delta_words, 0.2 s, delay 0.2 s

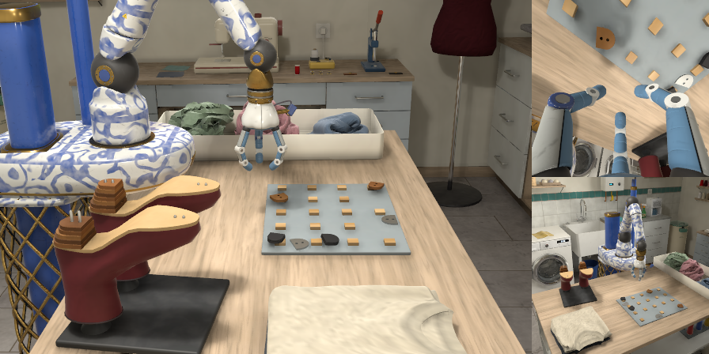R -23 493 1389, -2 100 0, 8 0 -100, 47, tips 0 -32 147, 27 16 146, -27 16 146. Base. Camera 637, -1 36 93, 100 2 0

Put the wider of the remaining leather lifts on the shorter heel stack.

R right 41 down 67 away 67 tipaway 1 ccw 18 open 1t500500500i500500500m500500500 B500500500
